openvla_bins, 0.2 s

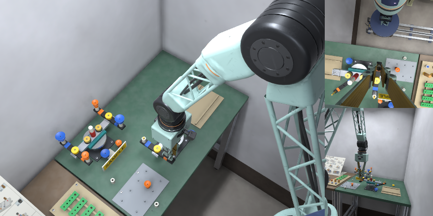R 33 170 1260, 1 55 84, -60 68 -43, 15. Base. Camera 1312, -1 -55 -84

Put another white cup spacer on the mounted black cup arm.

128 130 131 128 128 128 11 128 128 128
